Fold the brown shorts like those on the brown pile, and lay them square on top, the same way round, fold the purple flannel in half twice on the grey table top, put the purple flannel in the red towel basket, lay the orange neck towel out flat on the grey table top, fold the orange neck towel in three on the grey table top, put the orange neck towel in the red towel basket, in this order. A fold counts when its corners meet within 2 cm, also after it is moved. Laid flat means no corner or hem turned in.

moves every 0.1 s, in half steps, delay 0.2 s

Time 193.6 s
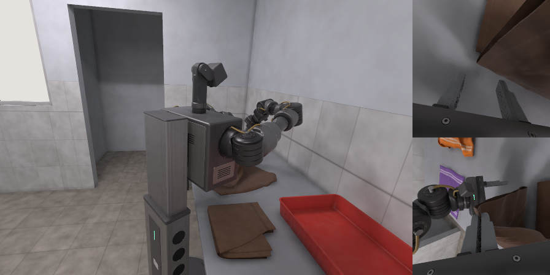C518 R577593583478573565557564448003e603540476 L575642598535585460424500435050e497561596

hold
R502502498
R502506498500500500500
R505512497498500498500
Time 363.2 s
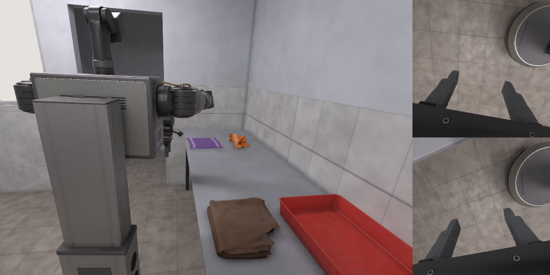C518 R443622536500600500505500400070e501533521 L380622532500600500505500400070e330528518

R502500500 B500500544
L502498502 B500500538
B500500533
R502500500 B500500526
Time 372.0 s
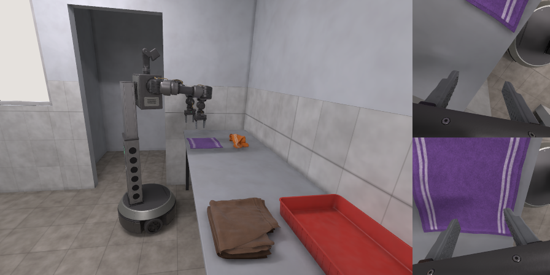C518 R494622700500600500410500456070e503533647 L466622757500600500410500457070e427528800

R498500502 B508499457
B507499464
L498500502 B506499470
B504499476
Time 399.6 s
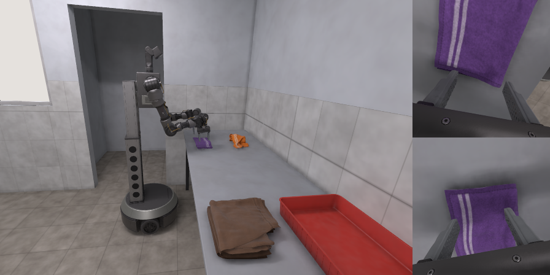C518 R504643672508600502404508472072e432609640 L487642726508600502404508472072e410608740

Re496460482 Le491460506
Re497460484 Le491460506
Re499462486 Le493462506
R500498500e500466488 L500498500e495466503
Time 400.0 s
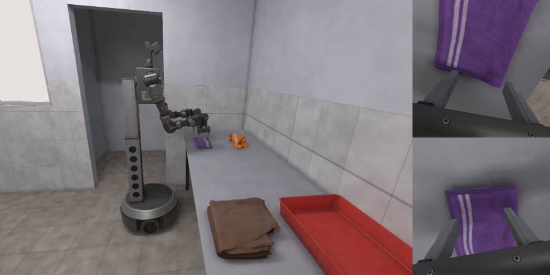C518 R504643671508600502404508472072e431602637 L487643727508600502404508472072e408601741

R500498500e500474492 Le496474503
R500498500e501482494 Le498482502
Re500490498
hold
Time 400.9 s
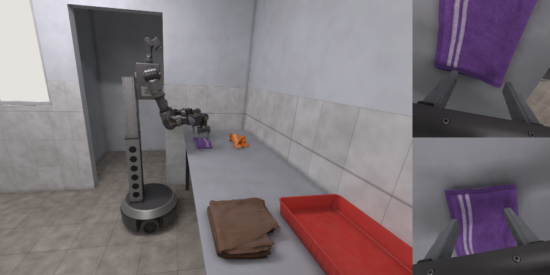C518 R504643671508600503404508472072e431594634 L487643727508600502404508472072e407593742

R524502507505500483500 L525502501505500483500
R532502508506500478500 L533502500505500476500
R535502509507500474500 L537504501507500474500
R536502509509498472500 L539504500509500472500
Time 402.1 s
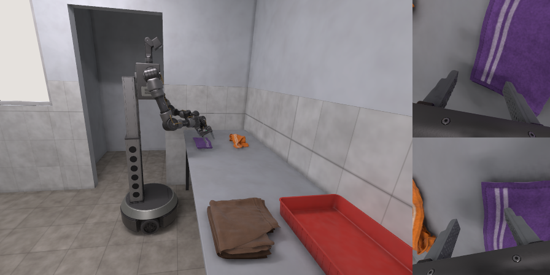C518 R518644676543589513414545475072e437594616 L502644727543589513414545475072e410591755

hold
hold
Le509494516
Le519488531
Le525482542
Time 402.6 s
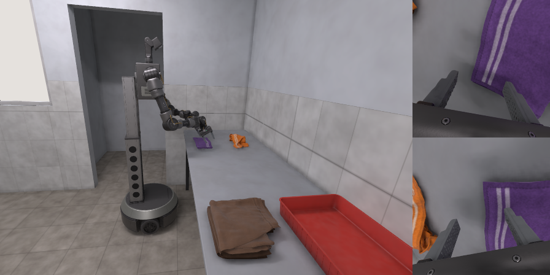C518 R518644676544589513415546475072e437593616 L503644727544589513415546475072e410591756

Le528480537
Le532476536
Le535474532
Le539472529
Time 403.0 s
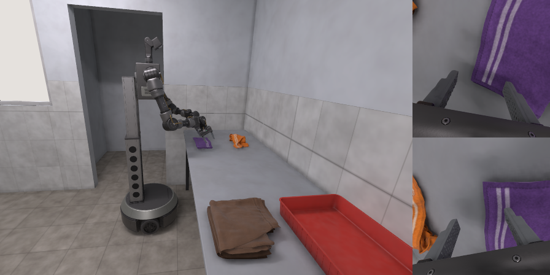C518 R518644676544589513415546475072e437593616 L503644727544589513415546475072e414588763

Le544468526
Le548462523
Le551458520
Le555454518
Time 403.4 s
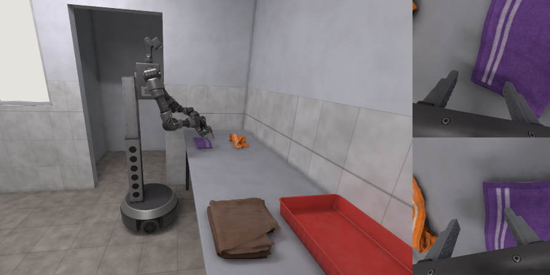C518 R518644676544589513415546475072e437594616 L503644727545589513415546475072e421583769

Le558448515
Le559444510
Le560438504
Le561436500
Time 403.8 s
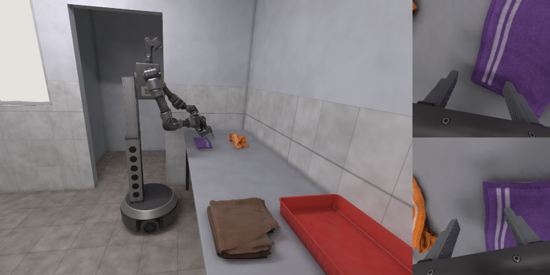C518 R518644676544589513415546475072e437594616 L503644727545589513415547475072e432574773

Le558436494
hold
Le517480494
hold
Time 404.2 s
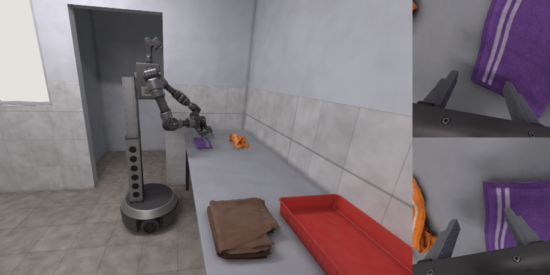C518 R518644676544589513415546475072e437594616 L503644727545589513415546475072e443562774

hold
hold
hold
Re514494487
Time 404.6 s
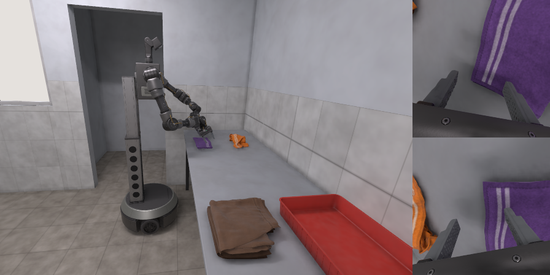C518 R518644676544589513415546475072e437593616 L503644727544589513415546475072e445559773

Re531486473
Re548478464
Re552474465
Re555470469
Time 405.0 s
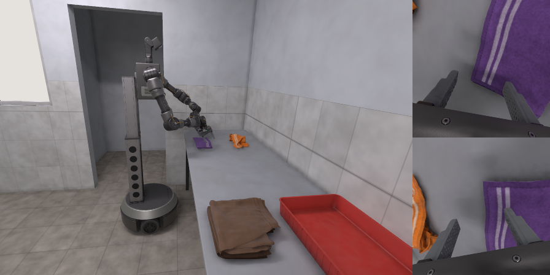C518 R518644676544589513415546475072e440592614 L503644727544589513415546475072e445559773

Re558466472
R500498500e560460476
Re563456479
Re562452483
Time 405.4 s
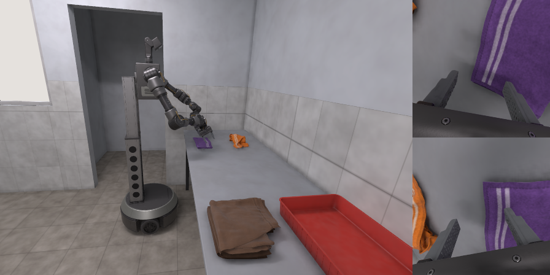C518 R518644676544589513415546475072e450587607 L503644727544589513415546475072e445559774

Re563450487
R500500500e564446491
Re565442497
Re562440502
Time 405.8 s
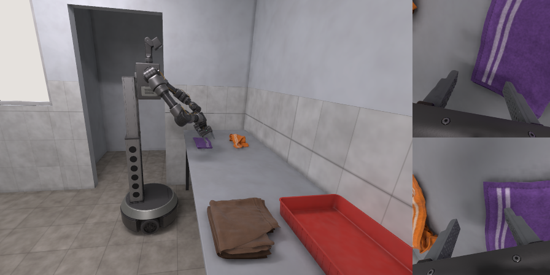C518 R518644676544589513415546475072e462577603 L503644727544589513415546475072e445559773

Re561438508
Re558436513
Re546444513
R500500500
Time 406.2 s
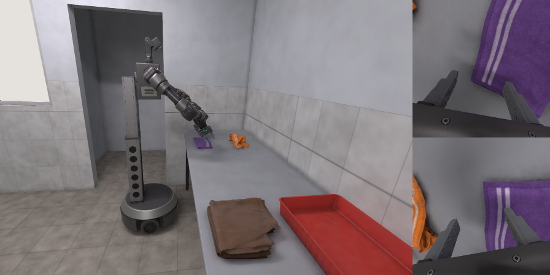C518 R518644676544589513415546475072e474566604 L503644727544589513415546475072e445559774

hold
hold
hold
R500498502498496500500 L498498498498496500500
R503498505498492502500 L493498495496492503500
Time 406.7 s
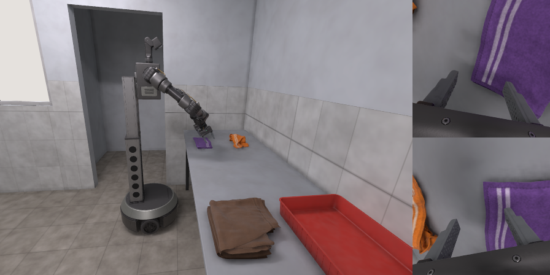C518 R518644676544589513415546475072e480559606 L503644727544589513415546475072e445559773

R507498513497484505500 L485498489495486503500
R510498518494478509500 L480498482491480506500
R511496524492472510500 L475498477487472507500
R511494526490468512500 L474498475486468509500
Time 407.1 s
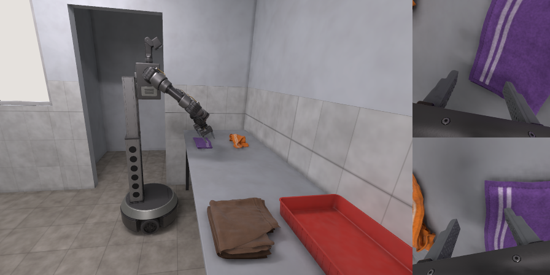C518 R518644677542590514415544470072e481558606 L501643726542590513416544470072e445560773

R509498527490466512500 L472498473486468509500
R510496529490466512500 L474498473486468509500
R507498525490466512500 L476500472486468509500
R505498525491466514500 L478500472486466509500
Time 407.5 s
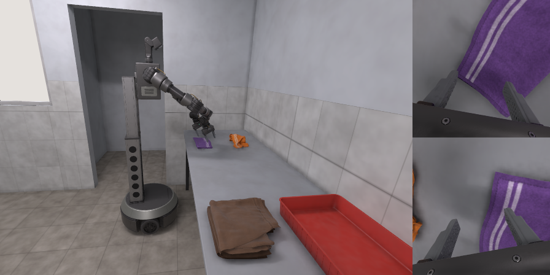C518 R521643682532593516421535451072e484554613 L496643721535593512421536450072e443565768

R503500524491464514500 L480500471486466509500
R501500524490466512500 L480500471486466509500
R500500522488466513500 L484500473486468509500
R497500523488466513500 L487500474485468507500
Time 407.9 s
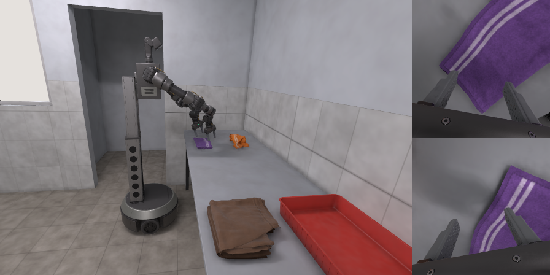C518 R522643686519597516432525431072e487550623 L492643716527596510433526431072e441569762

R494500522489464508500 L491500475487466505500
R493500524493464504500 L492502473488466500500
R491502524492464502500 L494502471489464498500e494510479
R491502524492464500500 L496502470491464496500
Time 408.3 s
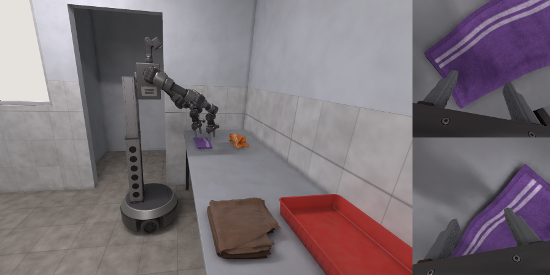C518 R521643691509599512448515416072e487547636 L490643711521598506449516415072e439571758

R487504525491462498500 L500504467493464493500
R487506525493462497500 L498508468493464493500
R485508526493464497500 L498508470493464495500
R487508525492464500500 L498508472491464496500
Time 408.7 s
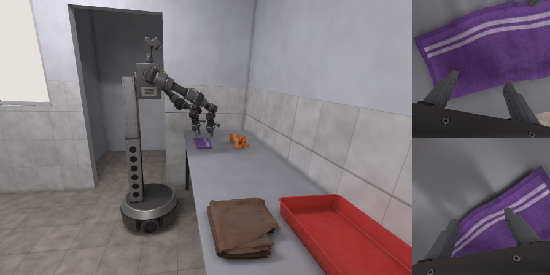C518 R519644696506599509471510405072e486545645 L489644705522598504472511405072e438573753

R486510521491462498500 L501510473491464496500
R489510518491462498500 L500512480493464493500
R491512514493464497500 L501512484493464493500
R492514510494466499500 L500514488493466493500
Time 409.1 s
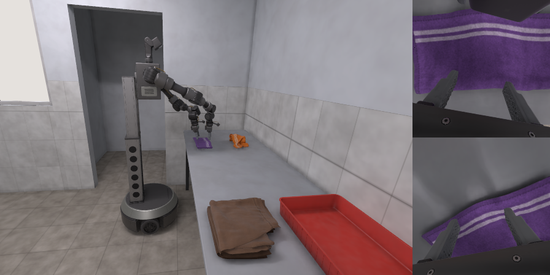C518 R517645700505600505496505400072e482545655 L489645699523597505496506400072e435576749

R495520503494474499500 L500520492493474497500
R498528500496484499500 L499528496496484499500
R498538498e454530546 L502534500498494498500
R500540500e442538548 L500538502
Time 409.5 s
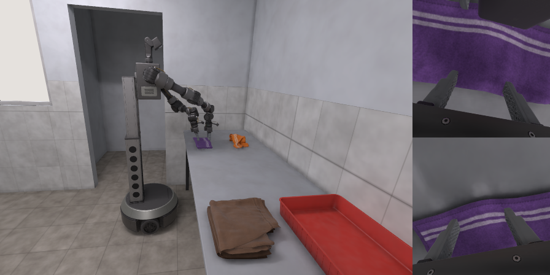C518 R515648702505600502518501402072e478546662 L489649697525597506518501402072e432579747

R503532504e452532534 L500534502
R503522505e472522514 L500526500
R500516498e492510500 L500516500
R497514496500500500500e499508494 L500512498
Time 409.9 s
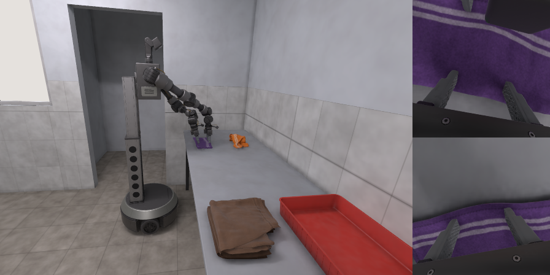C518 R515655703506600501521500402072e468552671 L489655697526596506521500402072e432579747

R502508498e505500495
R500506498 L500506500
hold
hold
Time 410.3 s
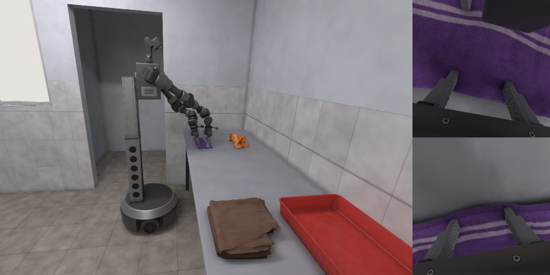C518 R515658703505600501521500402072e467553671 L489658697526596506521500402072e433578747

R500504498500500500493 L500506500500500500492
hold
R500502498500500500493
hold
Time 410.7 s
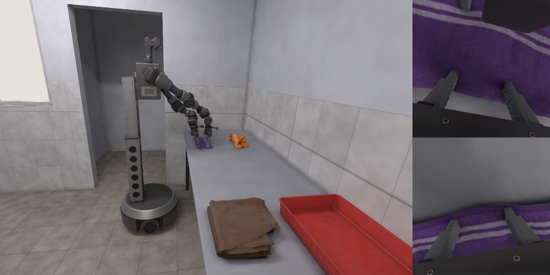C518 R515658703506600501521500402072e468553670 L489658697526596506521500402072e433578747

L498504500
hold
hold
R500504498500500500492 L498506500500500502493
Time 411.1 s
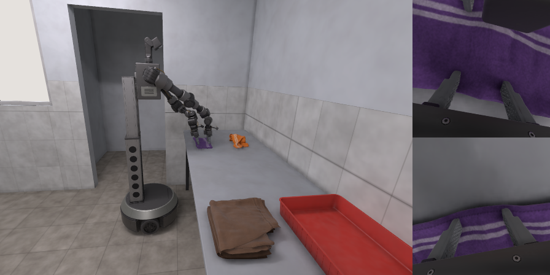C518 R515658703506600501521500402065e468552670 L489657696526596506521500402065e433578747

hold
hold
L500506500500500500500
R500502498500500500493 L500506500500500500492
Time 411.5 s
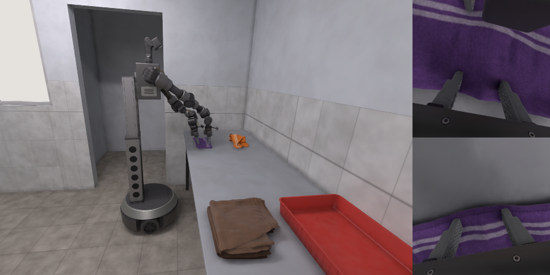C518 R515658702506600502521500402057e468552670 L489658696526596506521500402058e433578747

hold
hold
R500504500
R500504500500500500492 L498504502500500500492
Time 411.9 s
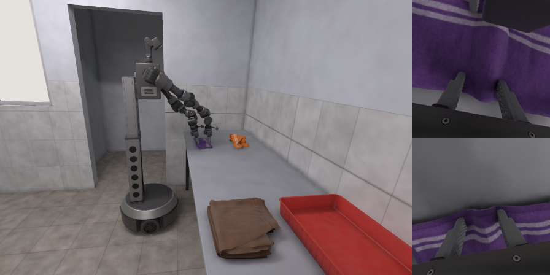C518 R515658702506600502521500402050e469552670 L489658696526596506521500402050e433578747

hold
hold
hold
R500502500500500500493 L500506502500500502493
hold
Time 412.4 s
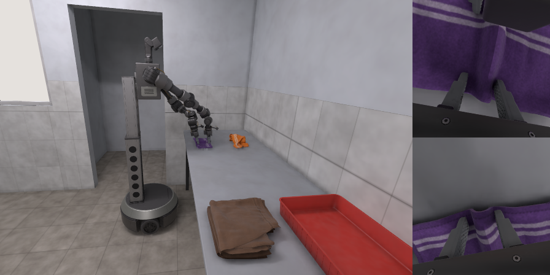C518 R515658702506600502521500402042e468552670 L489657696527596506521500402043e432579747

hold
hold
R500504500500498500493 L500506500500500500492
hold
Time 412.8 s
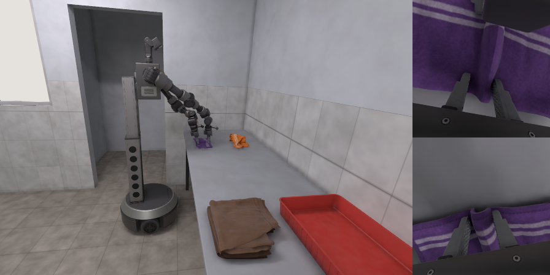C518 R515658702506600502520500402036e469552670 L489658696526596506521500402036e433578747

hold
hold
R500502498500500500492 L498506502500500500492
hold
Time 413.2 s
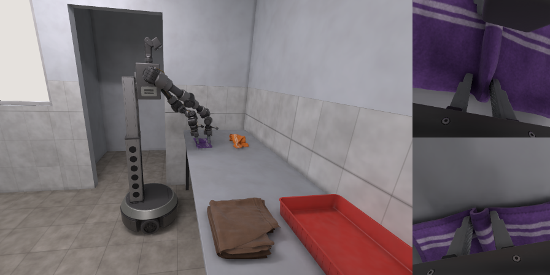C518 R515658702506600502521500402029e468552670 L489658696526596506521500402029e433578747

L498506502
R500504500
R500504500498500500492 L498506502500500502492
hold
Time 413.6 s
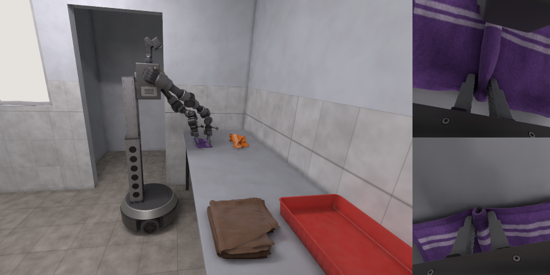C518 R515658702506600502521500402022e469552669 L489658696527596506521500402022e432579747

R500502500500500500500
hold
hold
R500504498
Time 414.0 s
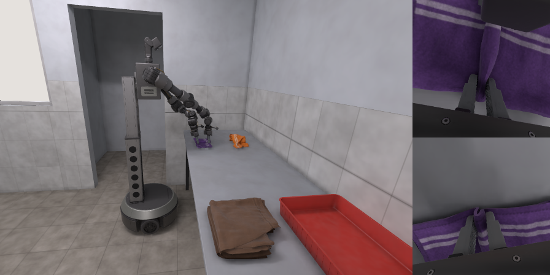C518 R515658702506600501521500402017e468553670 L489658696526596506521500402015e433578747

R500504498500500500490 L498506502500500500492
hold
L498506502500500502494
R500504500500500500496 L498506502500500502500
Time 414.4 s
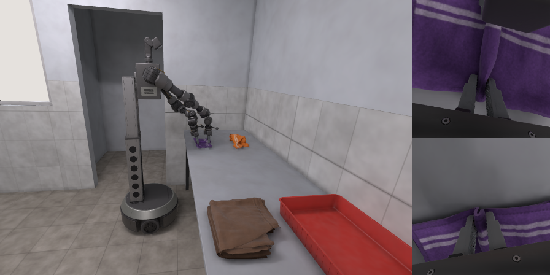C518 R515658702506600502521501402017e468553670 L489658696526596505521500402015e433578747

R502506498
hold
R502506498498500500497
R502506498498500500490e496502499 L498506500500500502495
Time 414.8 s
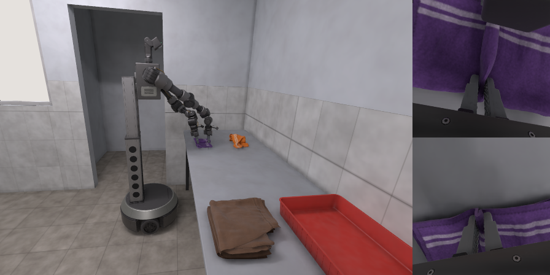C518 R515657703505600502521501402011e468553670 L489658696526596505521500402011e433578747

Re500500498
hold
L498506500500500500495
L498506500500500500495e504496501
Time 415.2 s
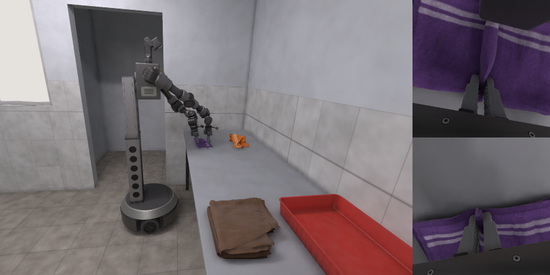C518 R515657703505600502521500402009e468552670 L489658696526596506521500402009e433579747

Re498502498 Le504496499
hold
hold
hold
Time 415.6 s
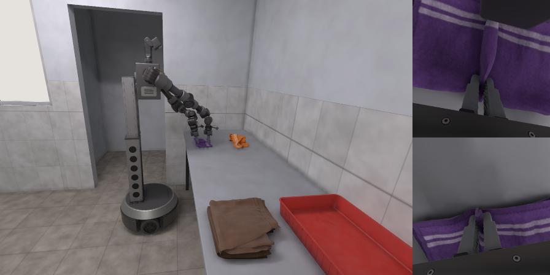C518 R515657703505600502521501402009e467553671 L489658696527596506521500402009e433578747

hold
R503500493500502498500 L498498500
R503494493500504498500 L498490500500502502500
R504478491498506500500e529474484 L500476502500506502500
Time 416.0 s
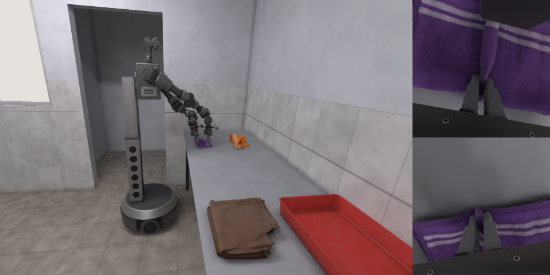C518 R515657703505600502521501402009e468552670 L489657696527596506521500402009e433578747

R505462493498508500500e536466474 L500460502500508502500
R505444493500510500500e553452459 L501446504500510502500
R505436493500512500500e557446450 L501442504500512500500
R508438488500518500500e549448451 L503444505502518500500
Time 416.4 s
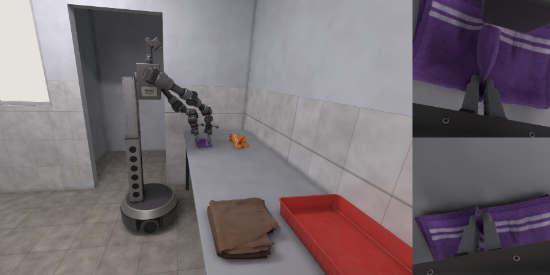C518 R515653702505600501517500401008e474548667 L489652697526596504517500401009e433578749

R507442486502524500500e544458454 L504446507502524500500
R509446484502530500500 L506448511504530501500
R509448482502534500500 L509452513504532501500
R510450480502534500500 L510452510504534499500
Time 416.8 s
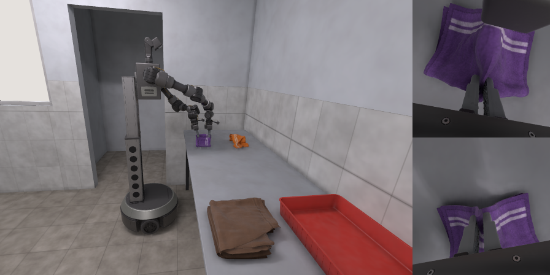C518 R516641700506600501504501400008e484538658 L490641698527596502504500400009e434577750

R510452478504534499500 L510454510502534500500e547454531
R508458478504534499500 L511462512502534502500e558438543
R508466478502536500500 L511468516504534501500e553438542
R506472480502536500500 L513474512504534501500e537452533
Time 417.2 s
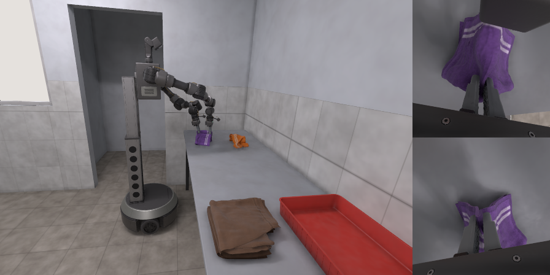C518 R518632696506600502482503402008e490532649 L492632700528596498482503402008e438573752

R504478481504534499500 L512476510504534499500e531456531
R502480479505534497500 L514480509504534499500e528456529
R502482479505534497500 L516482509504534497500e526456529
R502484479504534497500 L518482509504534497500e526456525
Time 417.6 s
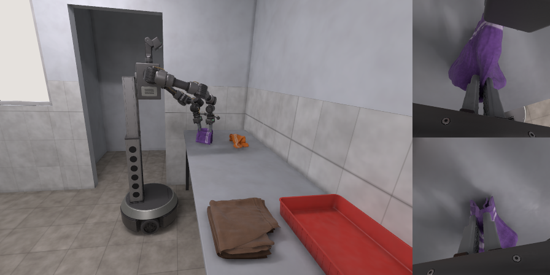C518 R519627692507600502460505408008e493530642 L494627702527596494461506408008e447562759

R500486480504534497500e508492470 L518484509504532497500e523456524
R498486482504534497500e506492470 L518486509505534497500e524454520
R498488482505534497500e506494470 L518486509505534497500e522454518
R498490482505534497500e503500473 L518488507505534497500e517462515
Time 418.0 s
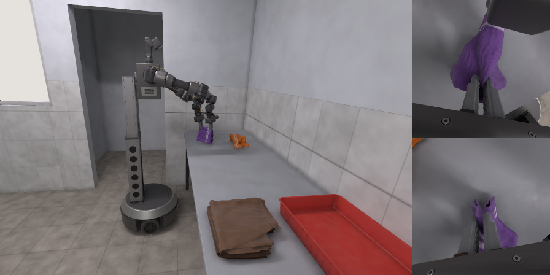C518 R519624688510599503441509420008e494529635 L498624704527596491442509419008e452554764

R498492482505534497500e503502475 L520490506504532497500
R499494484503534495500e500508480 L519494504504532497500
R499496486503534495500 L522496506505534497500
R498498488505534493500 L521498504505534493500
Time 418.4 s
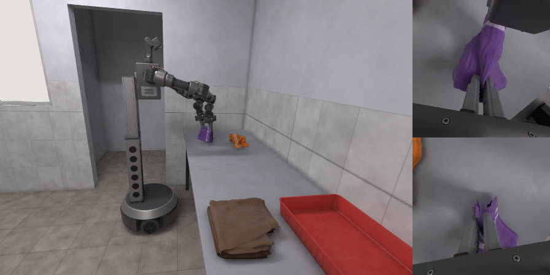C518 R519622685513599504425513436008e495529629 L502622705527596488426513434008e455547767

R498500488504532491500 L523498503504532491500e500498508
R498500488504532489500 L521498502506530489500
R498500490504532487500 L523500502505530487500
R496500491505532487500 L523500503505530487500
